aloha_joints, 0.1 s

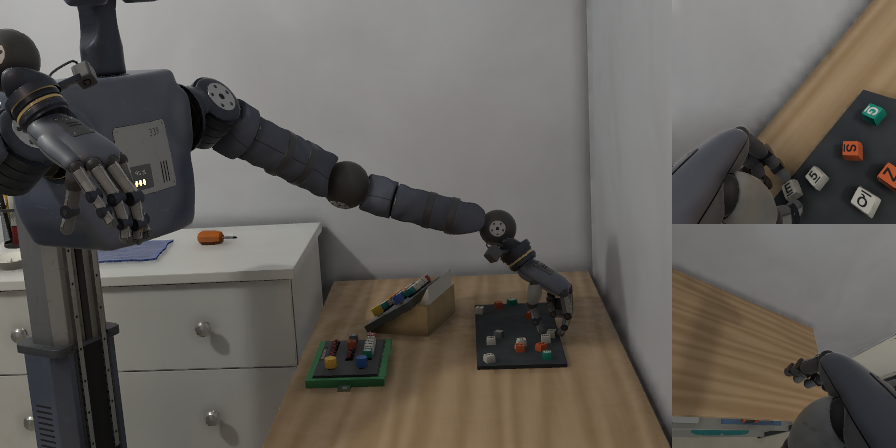R joints 36 100 -15 117 -88 72 -155, 436 -428 442, 0 0 -100, 100 0 0, 96, tips 15 -12 123, 21 106 124, 4 106 125, -13 107 122, -28 104 102. L joints 35 49 -32 42 72 -38 -19, 591 577 24, -1 0 -100, -99 -12 1, 11, tips 15 -28 124, 15 -65 125, 6 -43 74, -10 -40 66, -21 -39 60. Torso joints 793. Base. Camera 1296 -1282 675, -53 83 -21, 85 52 -7
[0.616, 0.850, -0.565, 0.742, 1.248, -0.658, -0.336, 0.11, 0.015, -0.028, 0.124, 0.015, -0.065, 0.125, 0.006, -0.043, 0.074, -0.010, -0.040, 0.066, -0.021, -0.039, 0.060, 0.633, 1.748, -0.254, 2.041, -1.529, 1.254, -2.699, 1.00, 0.015, -0.012, 0.123, 0.021, 0.106, 0.124, 0.004, 0.106, 0.125, -0.013, 0.107, 0.122, -0.028, 0.104, 0.102, 0.793, 0.000, 0.000, 0.000]

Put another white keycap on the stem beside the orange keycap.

[0.617, 0.850, -0.566, 0.742, 1.248, -0.658, -0.336, 0.06, 0.015, -0.032, 0.124, 0.015, -0.061, 0.125, 0.006, -0.043, 0.074, -0.010, -0.040, 0.067, -0.021, -0.039, 0.060, 0.632, 1.748, -0.253, 2.041, -1.529, 1.255, -2.699, 1.00, 0.015, -0.012, 0.123, 0.021, 0.106, 0.124, 0.004, 0.106, 0.125, -0.013, 0.107, 0.122, -0.028, 0.104, 0.102, 0.793, 0.000, 0.000, 0.000]
